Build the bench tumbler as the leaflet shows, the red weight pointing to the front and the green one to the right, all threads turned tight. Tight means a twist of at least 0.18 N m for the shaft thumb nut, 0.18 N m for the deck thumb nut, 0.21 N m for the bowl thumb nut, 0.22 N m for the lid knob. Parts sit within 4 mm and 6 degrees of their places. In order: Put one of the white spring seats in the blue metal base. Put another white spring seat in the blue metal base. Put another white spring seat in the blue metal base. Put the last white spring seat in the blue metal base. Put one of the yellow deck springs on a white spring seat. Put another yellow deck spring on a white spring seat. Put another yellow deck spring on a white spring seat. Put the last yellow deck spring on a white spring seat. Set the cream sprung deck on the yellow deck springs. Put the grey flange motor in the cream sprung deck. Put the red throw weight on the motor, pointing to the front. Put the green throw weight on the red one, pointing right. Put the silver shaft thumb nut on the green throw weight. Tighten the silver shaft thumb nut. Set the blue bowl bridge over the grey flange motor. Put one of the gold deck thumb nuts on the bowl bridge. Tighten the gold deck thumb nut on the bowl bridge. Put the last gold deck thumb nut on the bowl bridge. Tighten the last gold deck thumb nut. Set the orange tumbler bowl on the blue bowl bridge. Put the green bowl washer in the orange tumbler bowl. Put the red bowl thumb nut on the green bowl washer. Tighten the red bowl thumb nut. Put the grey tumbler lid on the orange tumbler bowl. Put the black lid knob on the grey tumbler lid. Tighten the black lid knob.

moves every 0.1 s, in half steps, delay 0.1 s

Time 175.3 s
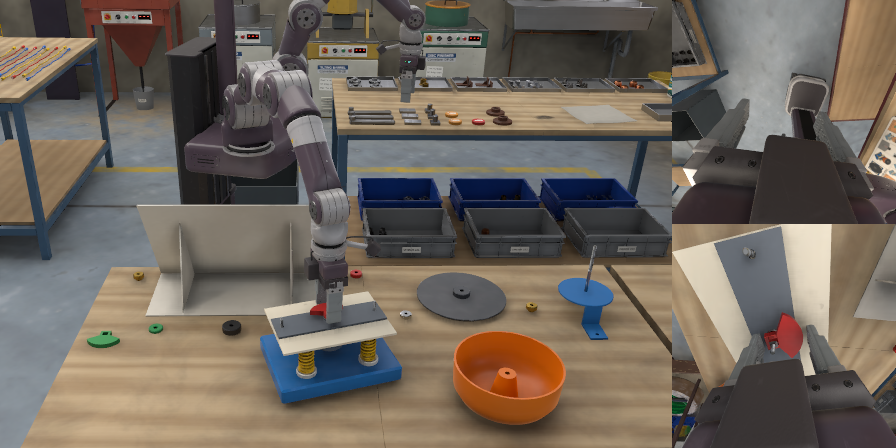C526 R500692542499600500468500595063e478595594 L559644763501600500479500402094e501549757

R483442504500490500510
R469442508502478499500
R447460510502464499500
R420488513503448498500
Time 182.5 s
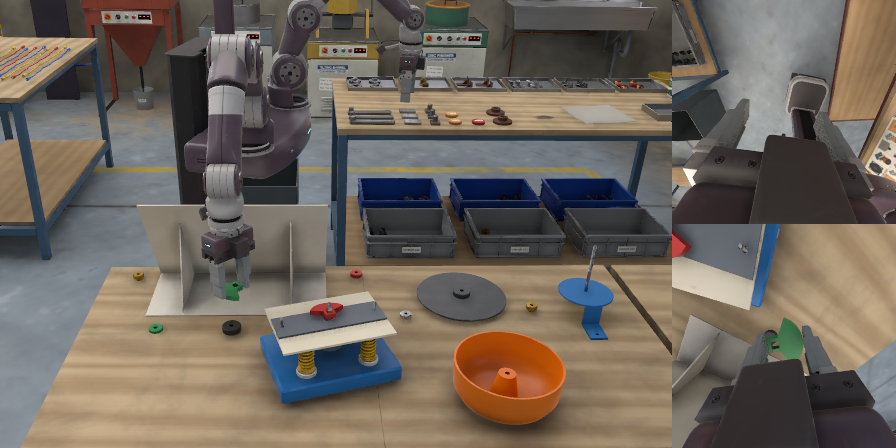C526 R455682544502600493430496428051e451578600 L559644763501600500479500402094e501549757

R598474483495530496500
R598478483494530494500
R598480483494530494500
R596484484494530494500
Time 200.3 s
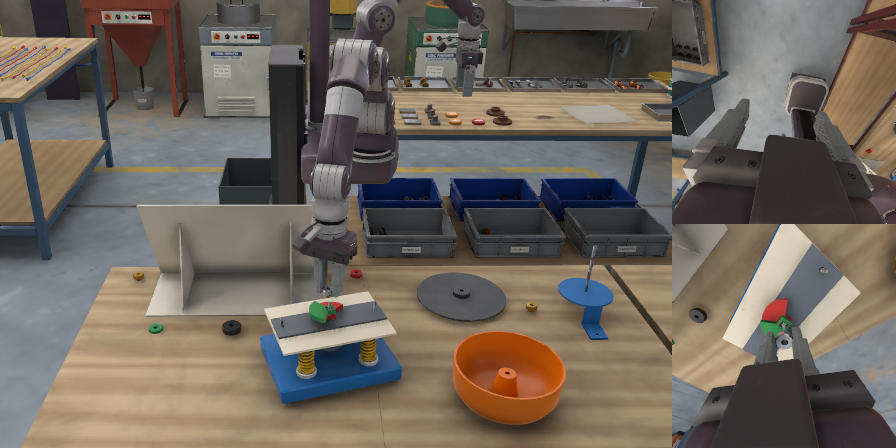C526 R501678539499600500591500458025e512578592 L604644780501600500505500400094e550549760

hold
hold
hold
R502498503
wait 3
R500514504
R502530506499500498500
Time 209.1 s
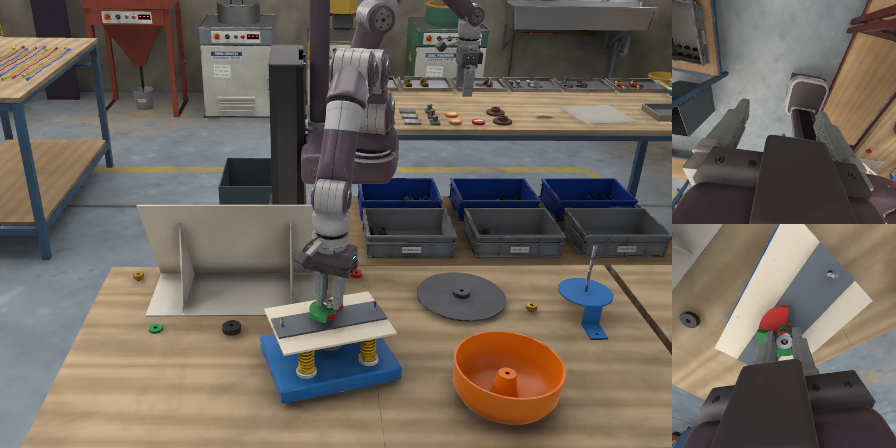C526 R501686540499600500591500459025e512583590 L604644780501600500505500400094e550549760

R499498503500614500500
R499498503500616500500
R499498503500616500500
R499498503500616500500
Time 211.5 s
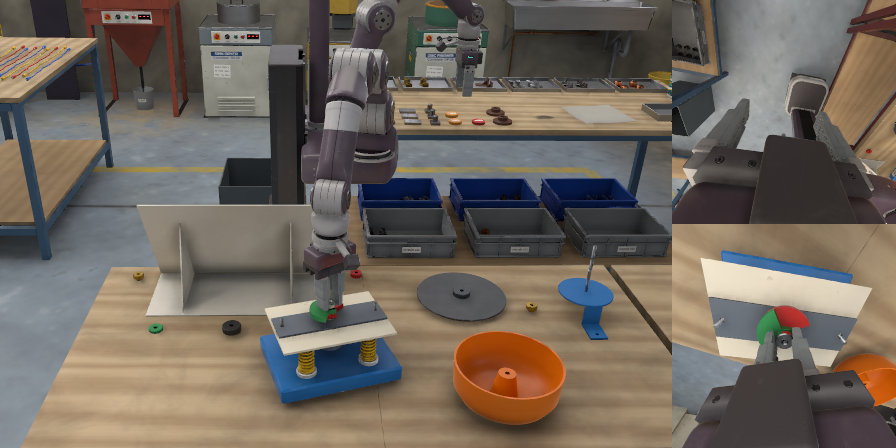C526 R501686540500600499585501552025e512583590 L604644780501600500505500400094e550549760

R503498501500568500508
hold
R498498501
hold
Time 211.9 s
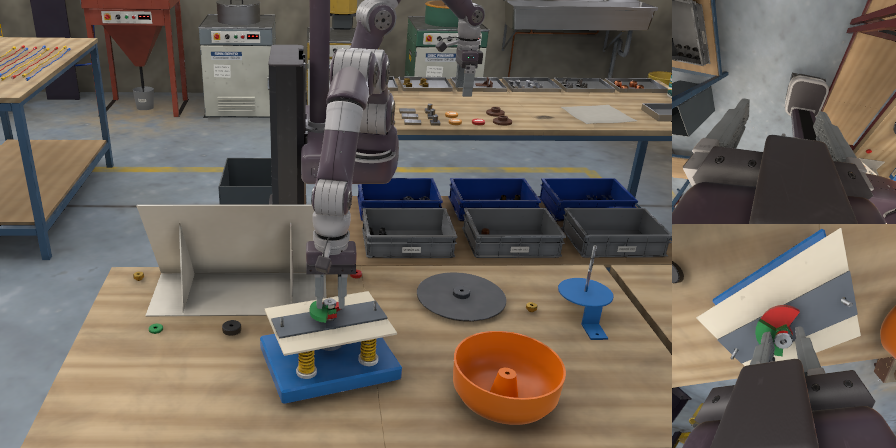C526 R501686540499600500600501503033e512583590 L604644780501600500505500400094e550549760

hold
hold
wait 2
R499498503499452498500
R499498503499402498500
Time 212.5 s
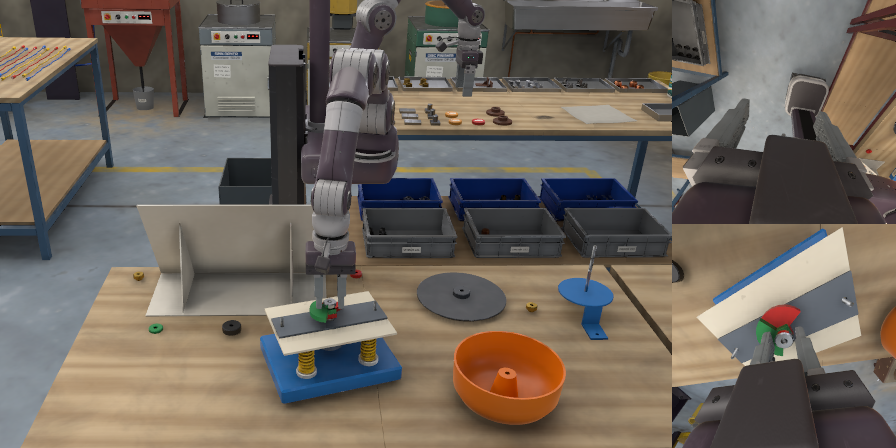C526 R501686539499600500600501503033e512583590 L604644780501600500505500400094e550549760

R499498503500384500500
R501498502500382500500
R501498502500384500500
R499498503500384500500
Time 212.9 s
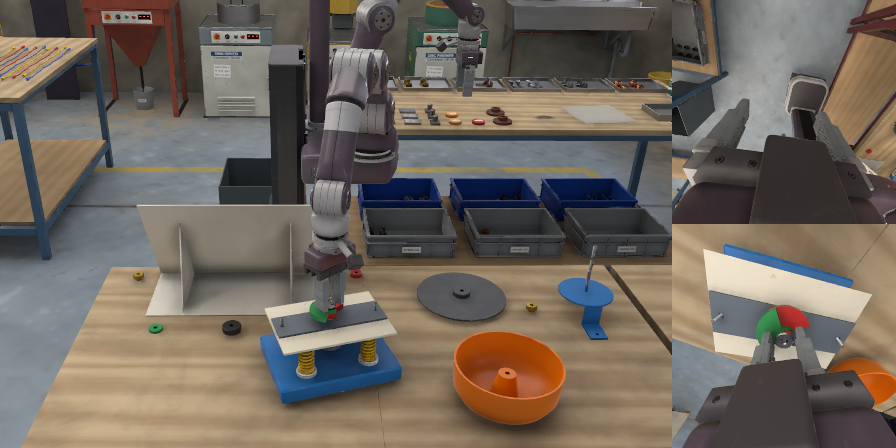C526 R501686540500600500566500575033e512583590 L604644780501600500505500400094e550549760

R499498503499382498500
R499498503499384498500
R499498503500384500500
R501498502500384500500
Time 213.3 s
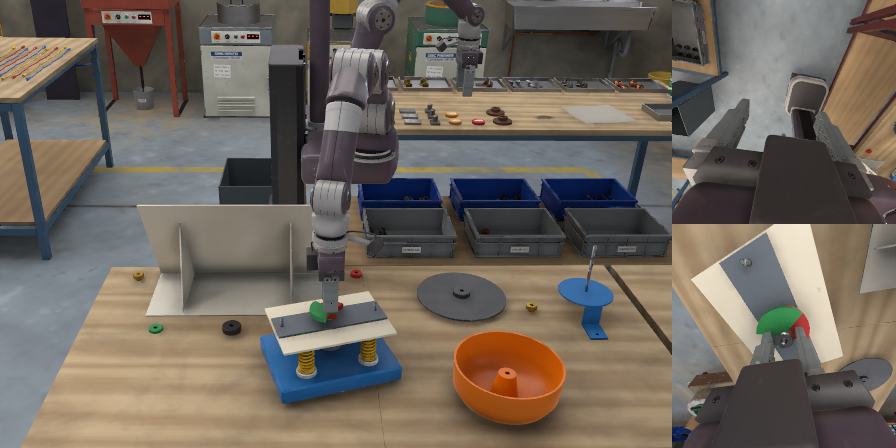C526 R501687540500600500482500598033e512583590 L604644780501600500505500400094e550549760

R501498502500384500500
R498496501500384500500
R498496501500382500500
R499498503500384500500
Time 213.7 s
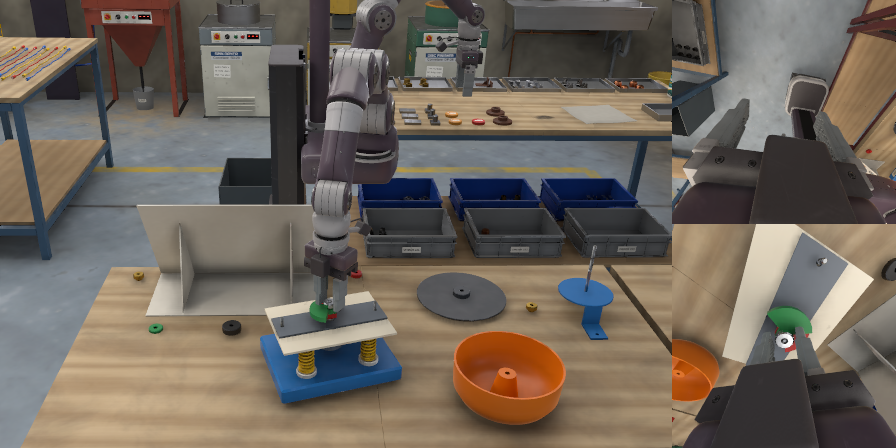C526 R501686539499600500412499548033e512583590 L604644780501600500505500400094e550549760

R499498503500384500500
R499498503500384500500
R499498503500384500500
R501498502500384500500
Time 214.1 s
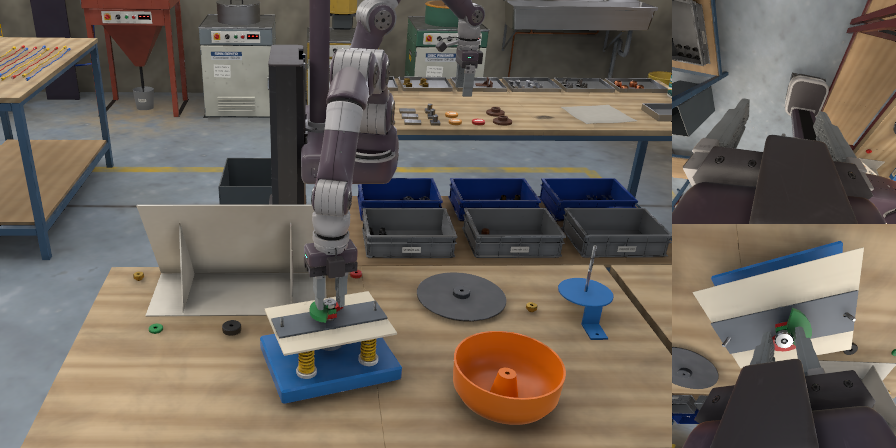C526 R501686540499600500408499461033e512583590 L604644780501600500505500400094e550549760

R501498502499384498500
R499498503499384498500
R499498503500384500500
R499498503498384501500
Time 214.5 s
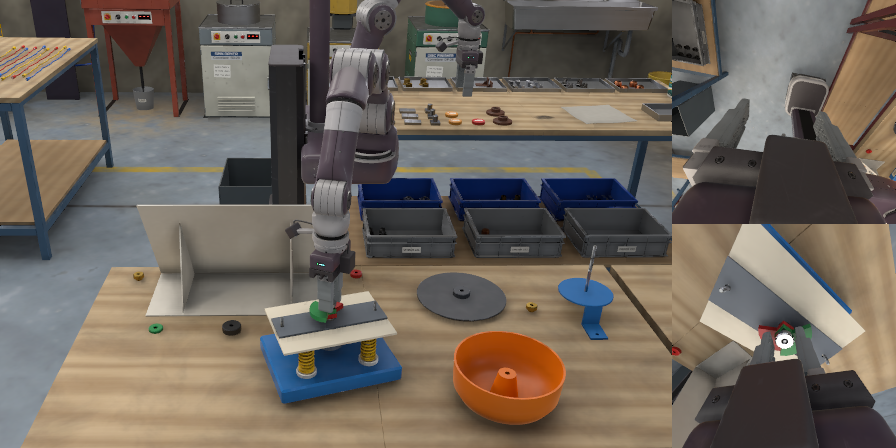C526 R501686540500600499473499404033e512583590 L604644780501600500505500400094e550549760

R501498502498384501500
R500498500500384500500
R498498501500384500500
R499498503500392500468
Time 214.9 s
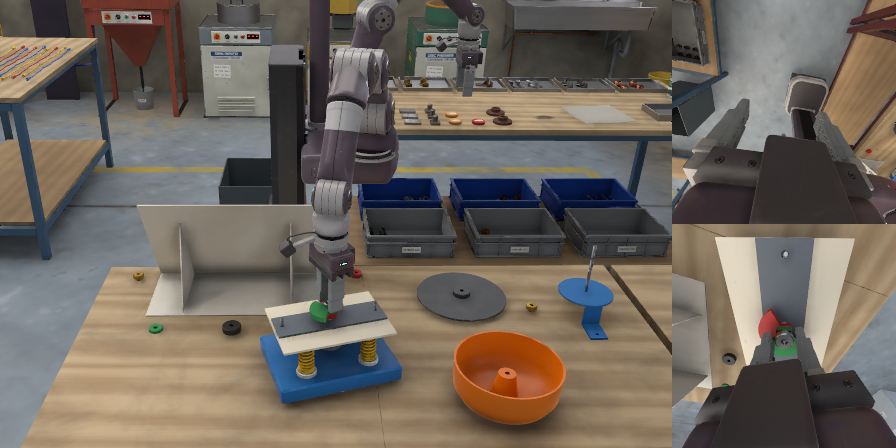C526 R501686539499600499559500419033e512583590 L604644780501600500505500400094e550549760

R499498503500434500500
R501498502499478498500
hold
hold
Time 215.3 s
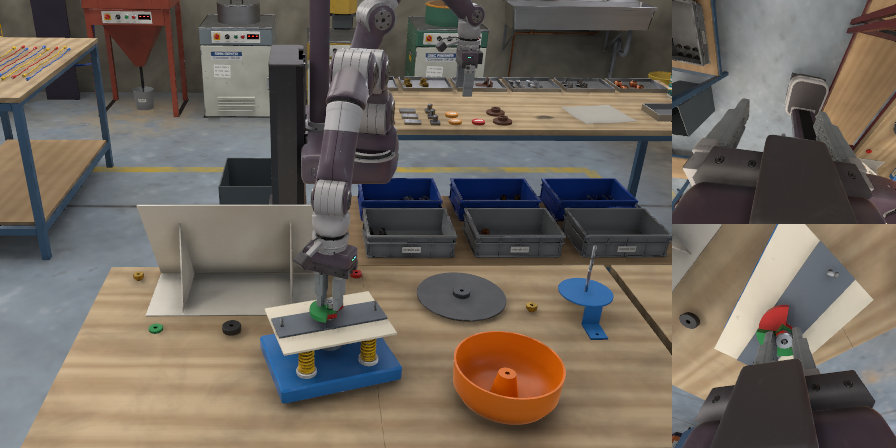C526 R501687540500600499591500459025e512583590 L604644780501600500505500400094e550549760

hold
R501498502500550500500
R501498502500600500500
R499498503500616500500
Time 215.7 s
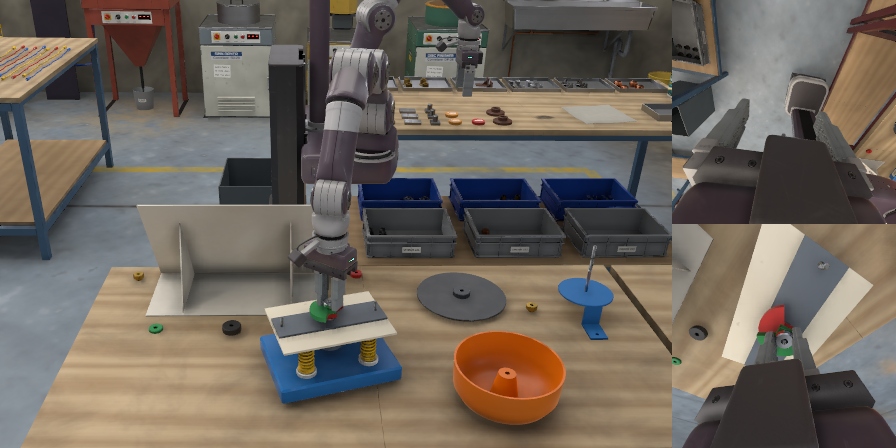C526 R501687540500600499577500436025e512583590 L604644780501600500505500400094e550549760

R499498503500614500500
R499498503500614500500
R499498503500616500500
R499498503500616500500
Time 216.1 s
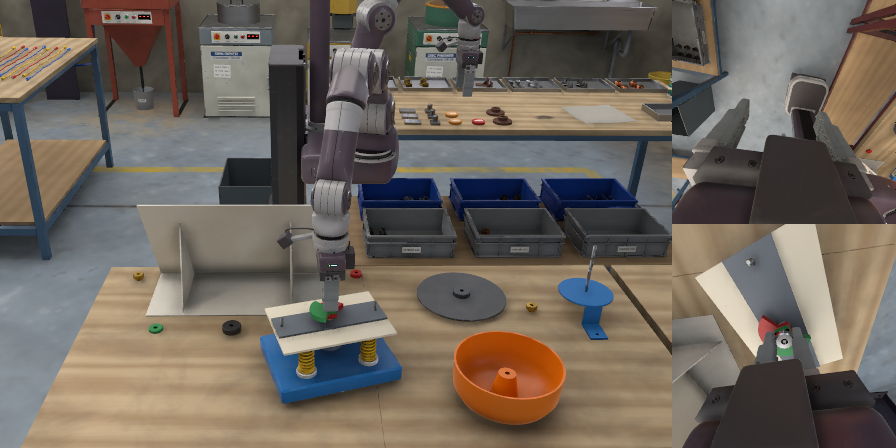C526 R501687539499600499499499400025e512583590 L604644780501600500505500400094e550549760

R499498503500616500500
R499498503500616500500
R499498503500618500500
R499498503500616500500
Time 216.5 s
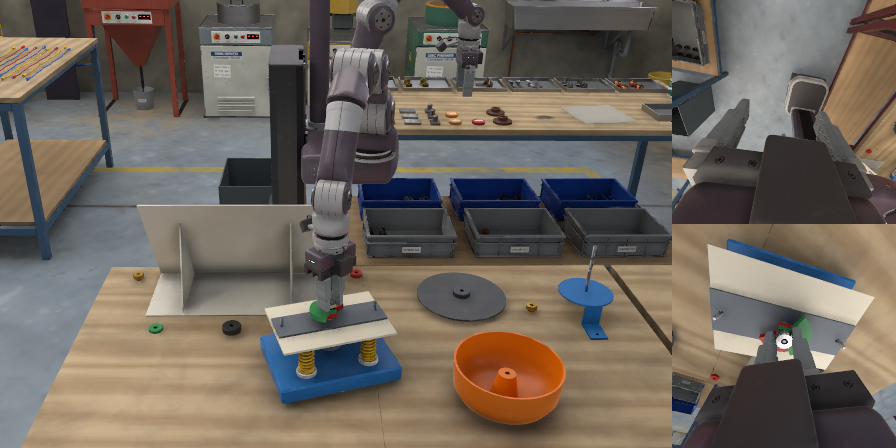C526 R501687539499600499421499439025e512583590 L604644780501600500505500400094e550549760

R499498503500616500500
R499498503500616500500
R499498503500616500500
R499498503502616499500
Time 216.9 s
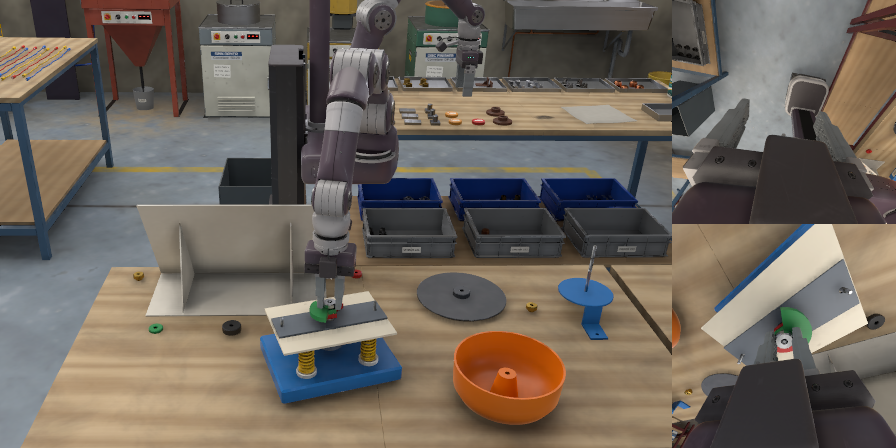C526 R501687539499600499403499524025e512583590 L604644780501600500505500400094e550549760

R500498504500616500500
R500498504500616500500
R501498502500616500500
R501498502500618500500
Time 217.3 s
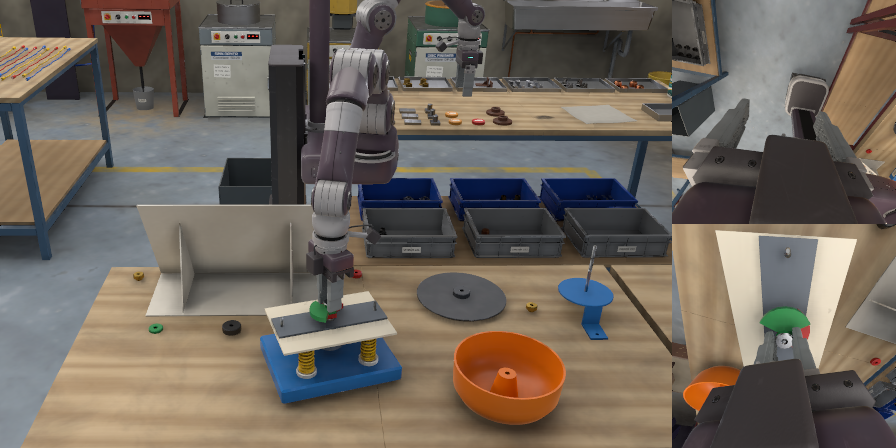C526 R501687539499600500457500590025e512583590 L604644780501600500505500400094e550549760

R501498502500616500500
R501498502500616500500
R501498502500616500500
R501498502500616500500
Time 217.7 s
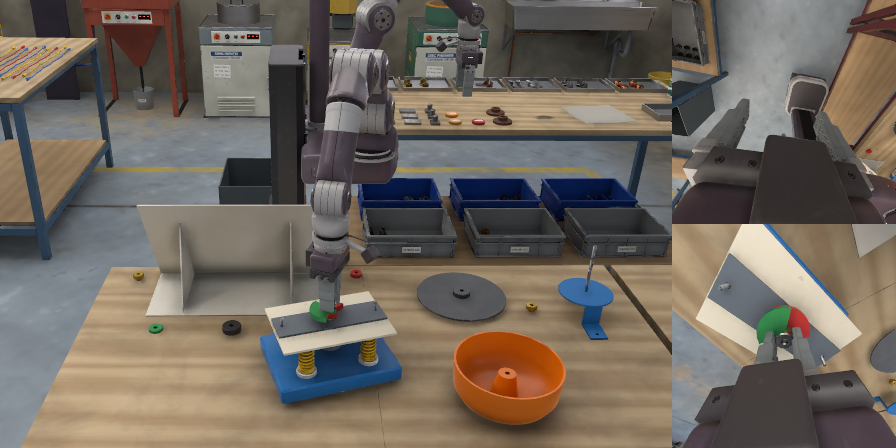C526 R501687539499600500544500590025e512583590 L604644780501600500505500400094e550549760

R501498502500616500500
R501498502500616500500
R501498502500608500510
R501498502500568500507
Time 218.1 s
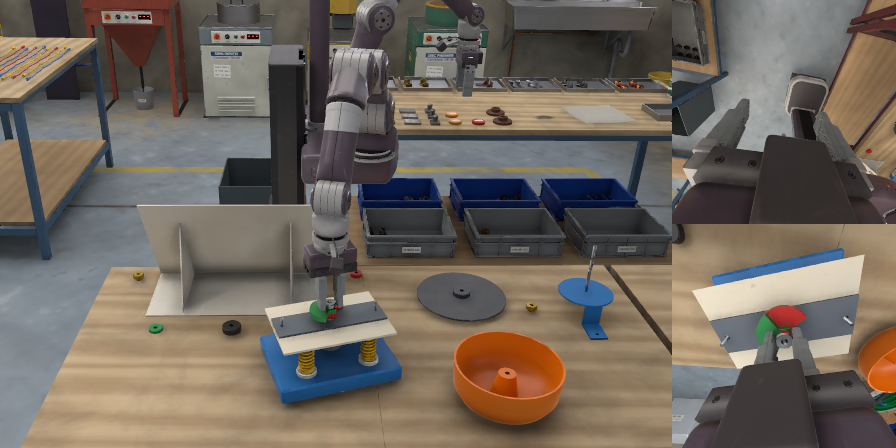C526 R501687540500600500597501522025e512583590 L604644780501600500505500400094e550549760

hold
hold
hold
hold
R499498503500450500500
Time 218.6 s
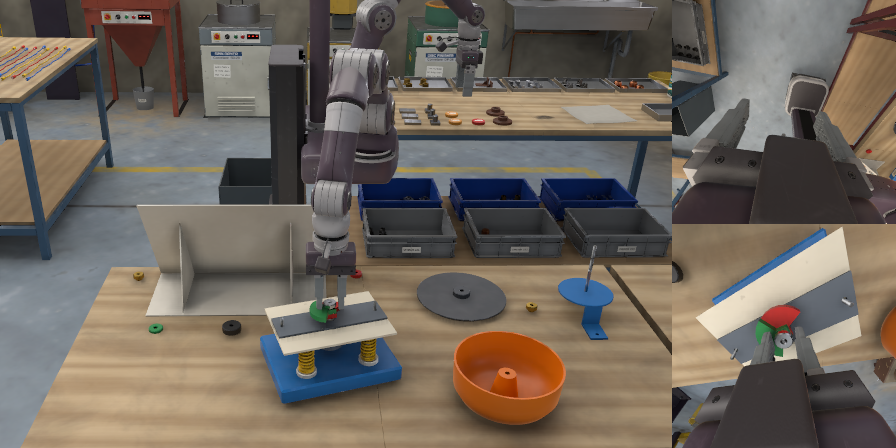C526 R501687539500600500600500503032e512583590 L604644780501600500505500400094e550549760

R499498503500402500500
R499496503499386498500
R499496503499384498500
R499498503500384500500
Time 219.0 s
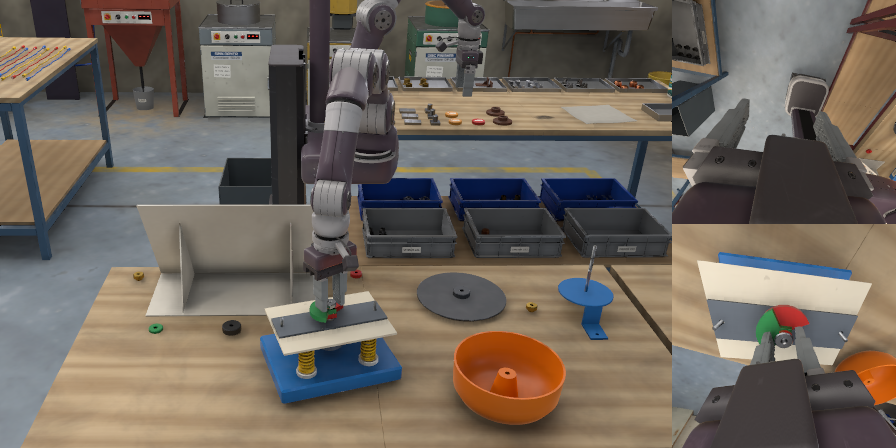C526 R501687540500600500574500567032e512583590 L604644780501600500505500400094e550549760

R501498502500384500500
R501498502500384500500
R499498503500382500500
R499498503500384500500
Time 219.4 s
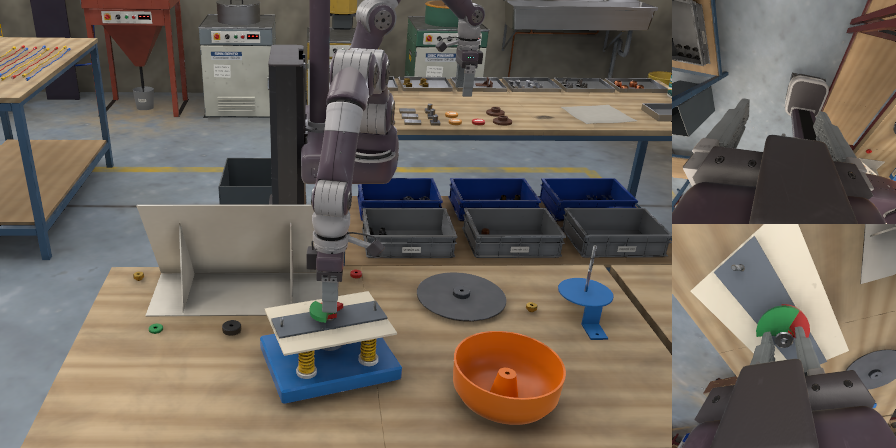C526 R501687540499600500494500600032e512583590 L604644780501600500505500400094e550549760

R498498501500384500500
R498498501500384500500
R499498503500384500500
R499498503500384500500
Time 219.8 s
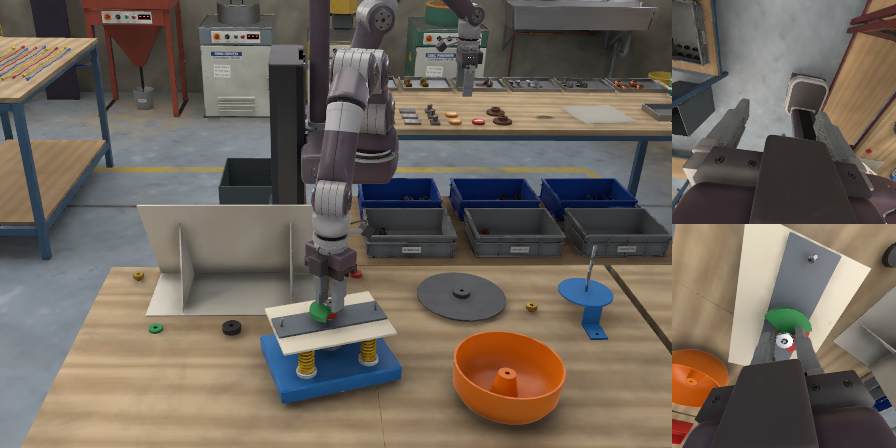C526 R501687539499600500418499557032e512583590 L604644780501600500505500400094e550549760

R501498502500382500500
R501498502500382500500
R499498503500384500500
R499498503500384500500
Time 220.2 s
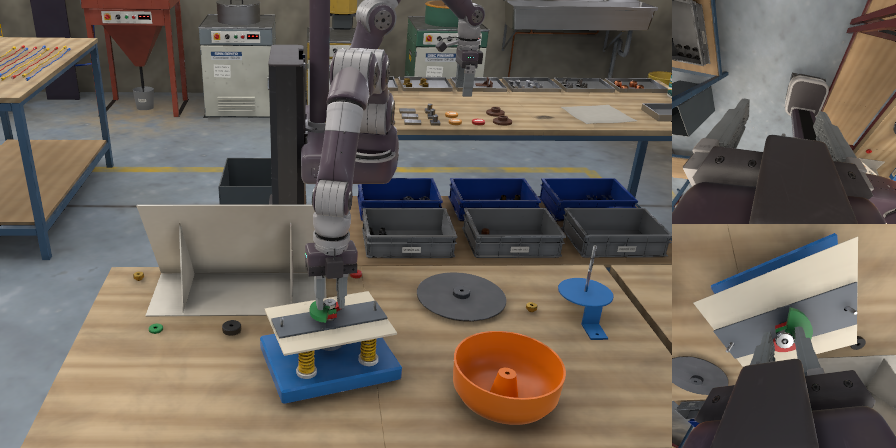C526 R501687540499600499404499471032e512583590 L604644780501600500505500400094e550549760

R498498501500386500500
R498498501500386500500
R501498502500384500500
R501496502500382500500
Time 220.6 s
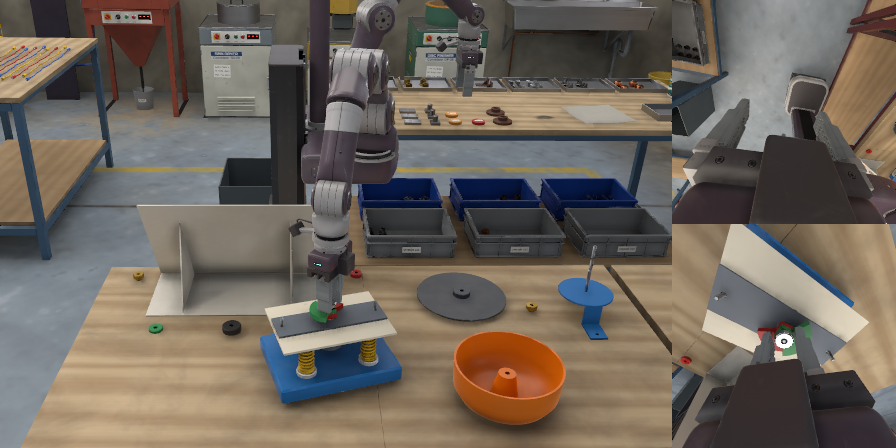C526 R501687539499600499462499407032e512583590 L604644780501600500505500400094e550549760

R499496503500384500500
R499498503500384500500
R499498503500384500500
R501498502499384498500
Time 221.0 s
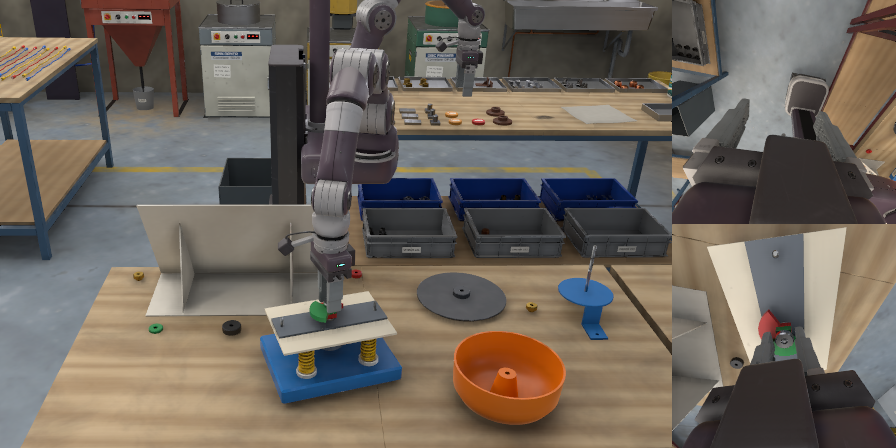C526 R501687540499600500549500413032e512583590 L604644780501600500505500400094e550549760

R501498502499392498468
R499498503498434501500
R499498503498478501500
hold
